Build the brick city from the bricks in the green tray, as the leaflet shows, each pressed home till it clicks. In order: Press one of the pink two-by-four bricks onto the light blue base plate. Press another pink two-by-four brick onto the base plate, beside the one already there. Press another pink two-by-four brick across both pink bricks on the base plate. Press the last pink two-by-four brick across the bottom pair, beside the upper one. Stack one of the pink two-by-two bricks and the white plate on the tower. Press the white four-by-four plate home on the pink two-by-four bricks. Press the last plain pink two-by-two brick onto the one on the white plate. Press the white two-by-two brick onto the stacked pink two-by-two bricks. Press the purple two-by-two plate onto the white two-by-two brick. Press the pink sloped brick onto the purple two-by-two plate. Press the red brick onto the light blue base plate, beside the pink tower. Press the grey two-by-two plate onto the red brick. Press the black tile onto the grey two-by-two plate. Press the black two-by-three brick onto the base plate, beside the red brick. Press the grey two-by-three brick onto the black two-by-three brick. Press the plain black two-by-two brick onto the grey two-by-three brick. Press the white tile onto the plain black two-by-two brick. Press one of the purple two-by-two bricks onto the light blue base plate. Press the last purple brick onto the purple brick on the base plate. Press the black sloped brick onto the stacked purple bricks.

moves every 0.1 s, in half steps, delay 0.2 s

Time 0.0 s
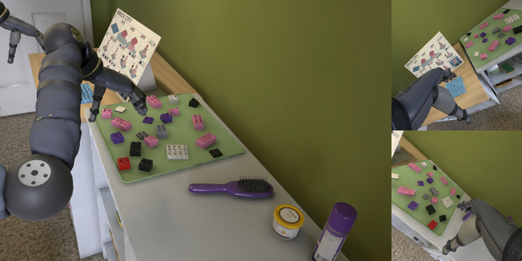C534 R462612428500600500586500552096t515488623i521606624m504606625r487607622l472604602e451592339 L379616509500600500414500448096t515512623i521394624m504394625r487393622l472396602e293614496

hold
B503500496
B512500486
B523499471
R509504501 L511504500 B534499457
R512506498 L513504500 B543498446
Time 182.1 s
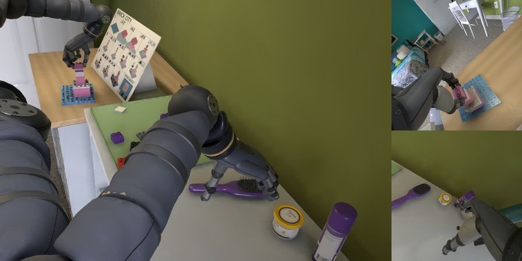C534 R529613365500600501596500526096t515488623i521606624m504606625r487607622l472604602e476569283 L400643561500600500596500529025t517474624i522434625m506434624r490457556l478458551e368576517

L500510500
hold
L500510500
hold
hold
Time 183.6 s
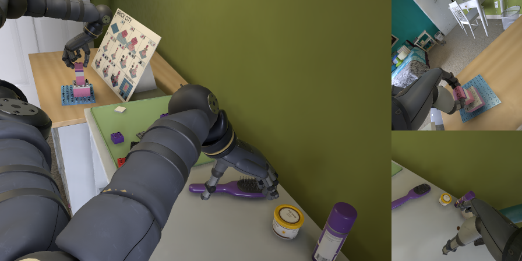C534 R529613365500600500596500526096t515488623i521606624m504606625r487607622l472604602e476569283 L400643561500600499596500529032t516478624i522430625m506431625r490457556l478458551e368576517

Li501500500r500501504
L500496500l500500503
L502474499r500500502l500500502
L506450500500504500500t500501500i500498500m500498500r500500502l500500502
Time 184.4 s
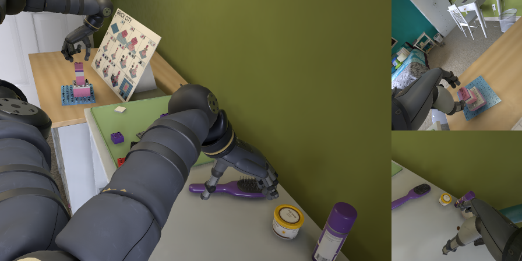C534 R529612365500600500596500526096t515488623i521606624m504606625r487607622l472604602e476569283 L402634561500600499597500524041t515481624i524425625m506425625r490460564l479461559e368572517

L575498477501540502500
L574502475500540500500
L573504471499542498500
L572504469499542498500
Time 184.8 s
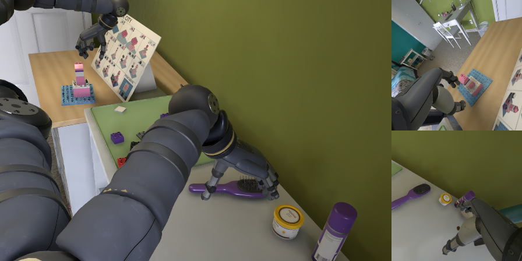C534 R529613365500600500596500526096t515488623i521606624m504606625r487607622l472604602e476569283 L418630556499600499600501495042t515481624i524425625m506425625r490460566l479461560e377569515

L569504468500540500500e538490486
L570504466500540500500
L570504464502540499500
L567506461500540500500
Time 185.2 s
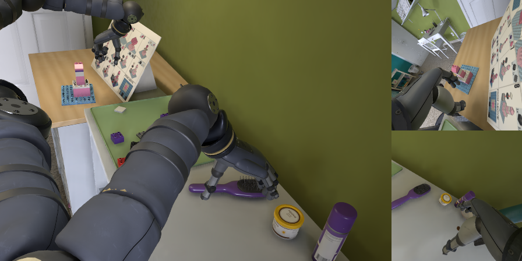C534 R529613365500600500596500526096t515488623i521606624m504606625r487607622l472604602e476569283 L434631549499600499594501465042t515481624i524425625m506425625r490460566l479461560e385568512

L563506458500542500500
L562506454499542498500
L561504450499540498500e525492487
L557504447500540500500e526488484
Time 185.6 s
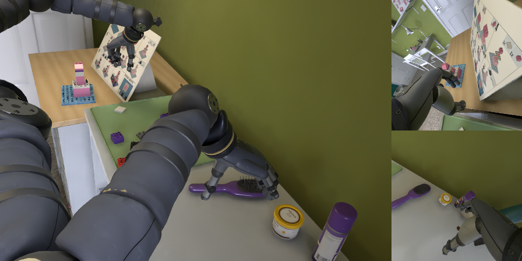C534 R529613365500600500596500526096t515488623i521606624m504606625r487607622l472604602e476569283 L449632541498600500578501438042t515481624i524425625m506425625r490460566l479461560e393567509

L552504445502540499500e522486485
L549506442500540500500
L546504439499540498500
L542506435499540498500
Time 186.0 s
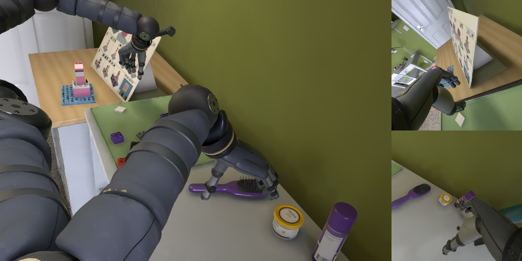C534 R529613365500600500596500526096t515488623i521606624m504606625r487607622l472604602e476569283 L461633529499600500556501417042t515481624i524425625m506425625r490460566l479461560e398565506

L537504433500540500500
L533504428500542500500
L527504428499540498500e511486490
L522506426499540498500
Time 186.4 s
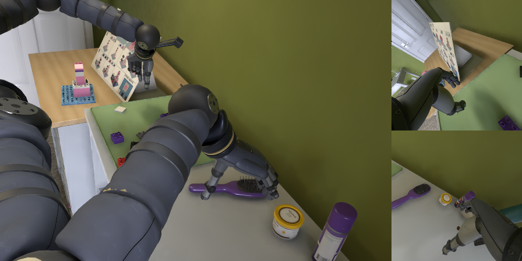C534 R529613365500600500596500526096t515488623i521606624m504606625r487607622l472604602e476569283 L471634514499600501525501403042t515481624i524425625m506425625r490460566l479461560e402564503

L515506424500540500500
L512504423500542500500
L508504424498540501500
L504506424498540501500
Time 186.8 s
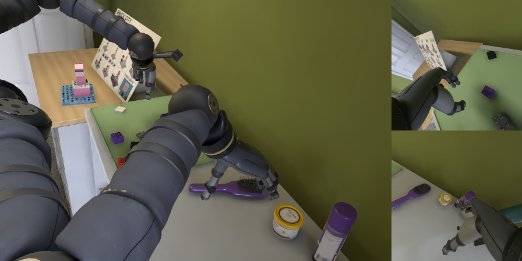C534 R529613365500600500596500526096t515488623i521606624m504606625r487607622l472604602e476569283 L475635499499600501498501400042t515481624i524425625m506425625r490460566l479461560e404562502

L499506422500540500500e504490494
L494504421499540498500e502488495
L491504424499540498500e504492494
L490506425498540501500e506494493
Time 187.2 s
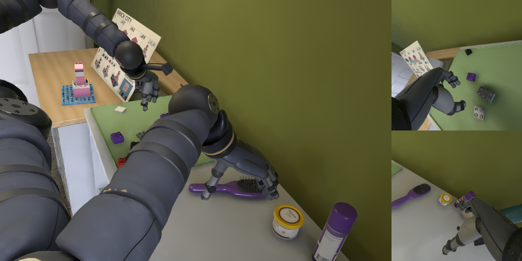C534 R529613365500600500596500526096t515488623i521606624m504606625r487607622l472604602e476569283 L476637480500600501465501406042t515481624i524425625m506425625r490460566l479461560e405560500

L487506424498542501500
L483504423498542501500
L481504424500540500500
L479506425500540500500
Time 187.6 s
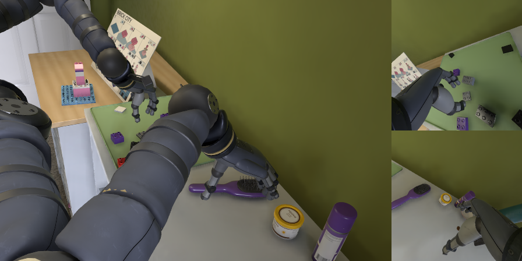C534 R529613365500600500596500526096t515488623i521606624m504606625r487607622l472604602e476569283 L474638466500600501441501419042t515481624i524425625m506425625r490460566l479461560e406559499

L477512425498540501500e512500491
L476516428498540501500e515502488
L472524429500540500500e517510489
L473534433500538500500e520518491
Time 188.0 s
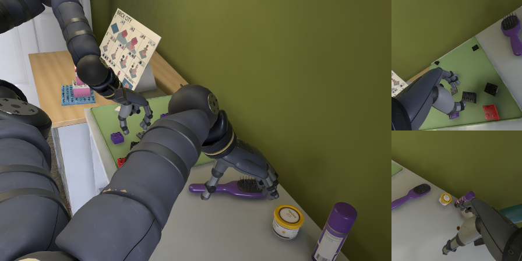C534 R529613365500600500596500526096t515488623i521606624m504606625r487607622l472604602e476569283 L469640447500600500417500444042t515481624i524425625m506425625r490460566l479461560e410559496

L481542454498526501500e520528491
L489544476498514501500e515530494
L495530491
L499510498
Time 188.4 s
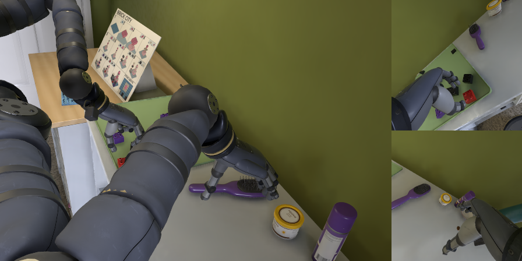C534 R529613365500600500596500526096t515488623i521606624m504606625r487607622l472604602e476569283 L464646436500600501407500464042t515481624i524425625m506425625r490460566l479461560e413563495

hold
hold
L500508500
L500520500500502500500
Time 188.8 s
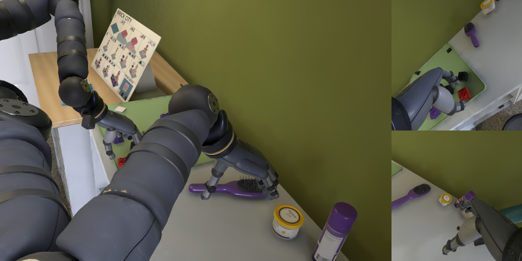C534 R529613365500600500596500526096t515488623i521606624m504606625r487607622l472604602e476570283 L464650435500600500406500466042t515481624i524425625m506425625r490460566l479461560e414566494

L500524500
L500522500e500536506
L500518500e497540510
L501512502e496532508
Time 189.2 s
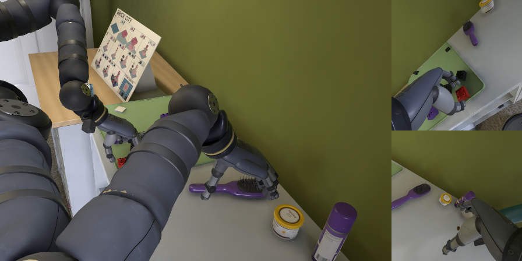C534 R529613365500600500596500526096t515488623i521606624m504606625r487607622l472604602e476570283 L464653435500600500406500467042t515481624i524425625m506425625r490460566l479461560e415568494

L501506502e499514503
L500502500
hold
Lt500495500i500504500m500503500
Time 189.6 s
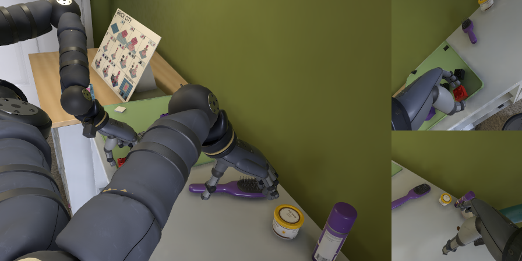C534 R529613365500600500596500526096t515488623i521606624m504606625r487607622l472604602e476569283 L464656435500600500406500467042t515481624i524425625m506425625r490460566l479461560e414574496

Li500505500m500504500
Lt500495500
Lt500496500i500505500m500504500
Lt499496500i500505500m500504500
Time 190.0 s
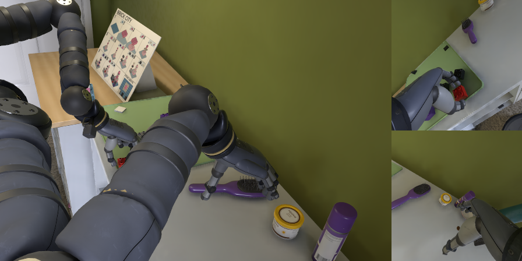C534 R529613365500600500596500526096t515488623i521606624m504606625r487607622l472604602e476569283 L464656435500600500406500467036t515478624i524428625m506427625r490460566l479461560e414574496

Lt499496500i500505500m500504500
Lt500501500i500499500m500504501
Lt501491498i499504499m500503499r500500499
Lt503475492i498512496m499510496r500500497l500500498
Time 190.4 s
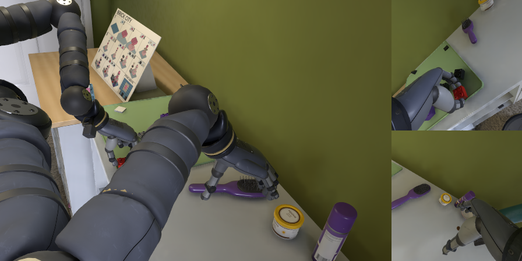C534 R529613365500600500596500526096t515488623i521606624m504606625r487607622l472604602e476569283 L464656435500600500406500467029t515475625i524432626m506431625r490460566l479461560e414574496

Lt504461484i498519494m499516493
Lt505460482i498521493m499518492r500500497l501500497
Lt504460482i498522493m500519492r500500497
Lr500500497l501499497
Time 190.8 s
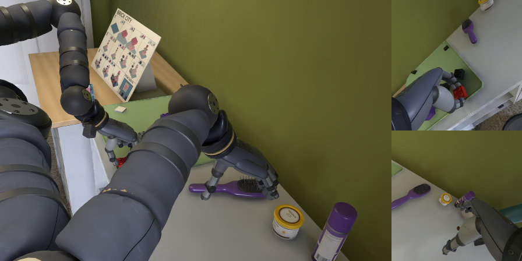C534 R529613365500600500596500526096t515488623i521606624m504606625r487607622l472604602e476569283 L464656435500600500406500467026t515473624i523432625m506432625r490460564l479461558e414574496

Lr500500497
Lr500500497l500500498
L500496500t506460481l500500498
L500480506500498500500r500499497l500500498
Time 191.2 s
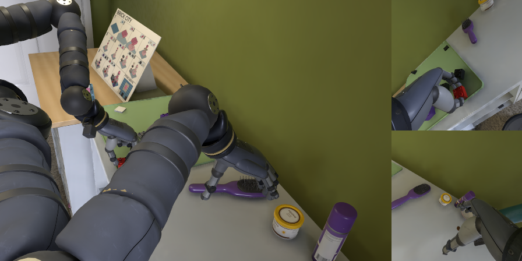C534 R529613365500600500596500526096t515488623i521606624m504606625r487607622l472604602e476569283 L464656435500600500406500467025t514473624i525433625m508432625r490460560l479460555e414574496

L504460516500496500500
L511452543500488500500
L518454572500480500500i496521492m497520491r499499499l500499499e458462526
L519464593500474500500e450468531
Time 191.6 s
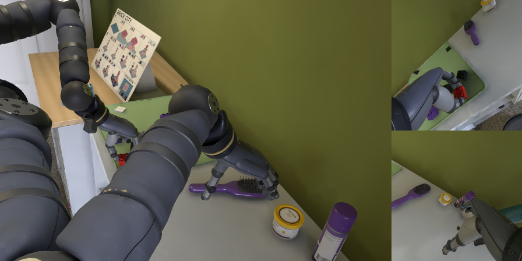C534 R529613365500600500596500526096t515488623i521606624m504606625r487607622l472604602e476569283 L465650437500600500406500465025t514473624i525433626m508432625r491459557l479460552e411570498

L521474603500472500500e448478532
L518484606500472500500t507461482r500499499l500499499e451490529
L514488608502472499500e454494525
L508490608502470499500e457496522
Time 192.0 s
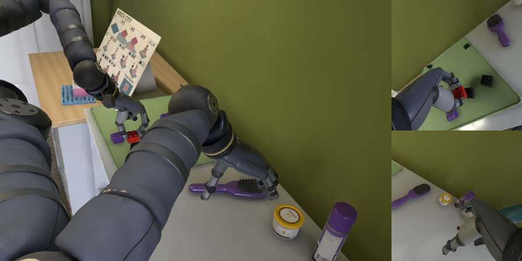C534 R529613365500600500596500526096t515488623i521606624m504606625r487607622l472604602e476569283 L469643458500600500415500447025t515473624i523433625m505432625r490458557l479459552e400565505

L503488607502470499500e458494520
L497488608500472500500t504460481i498522492m501518492r500499500e454498521
L491488608500472500500e456498518
L482490607500470500500e457498516
